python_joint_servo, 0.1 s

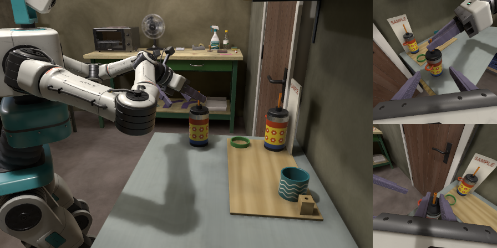R joints 68 52 -69 124 -149 74 65, 581 -179 190, 82 10 -56, 12 -99 0, 30. L joints 58 24 -55 91 -99 57 -25, 550 -71 153, 23 -80 -56, -96 -27 0, 95. Torso joints 349. Camera 75 -1028 489, 43 82 -38, 88 -47 -1
right.servo_j([1.194, 0.905, -1.202, 2.167, -2.592, 1.289, 1.131])
right.gripper.move(0.030)
left.servo_j([1.018, 0.414, -0.953, 1.580, -1.727, 0.995, -0.430])
left.gripper.move(0.095)
torso.move(0.349)

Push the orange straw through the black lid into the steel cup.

right.servo_j([1.204, 0.911, -1.193, 2.179, -2.576, 1.302, 1.128])
right.gripper.move(0.070)
left.servo_j([1.018, 0.414, -0.953, 1.581, -1.728, 0.995, -0.430])
